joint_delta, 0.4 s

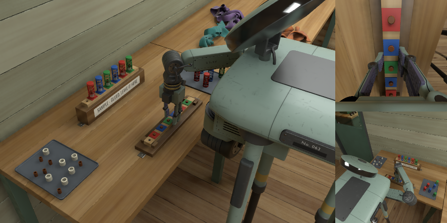R joints 99 108 -73 140 -65 87 133, 491 -120 41, 0 0 -100, -100 0 0, 31. Torso joints 553. Base. Camera -26 730 882, 41 -65 -63, -84 -54 1

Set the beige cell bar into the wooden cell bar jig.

R502497497501497497498511 B500500500
